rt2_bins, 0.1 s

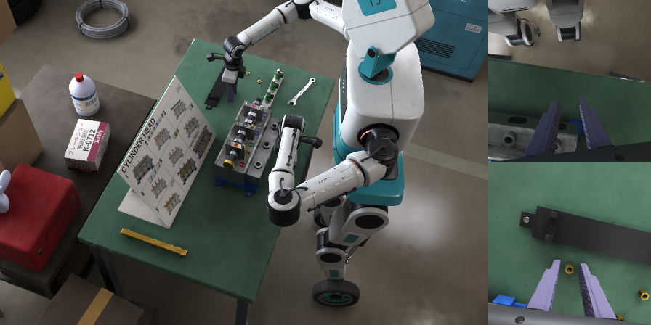R 501 -290 815, 0 0 -100, -18 -98 0, 32. L 290 116 920, 0 -1 -100, -3 100 -1, 32. Base. Camera 401 1168 2517, 1 -56 -83, -100 -8 4

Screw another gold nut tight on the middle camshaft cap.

0 128 128 128 128 128 128 254 128 128 128 128 128 128 191 128 128 128
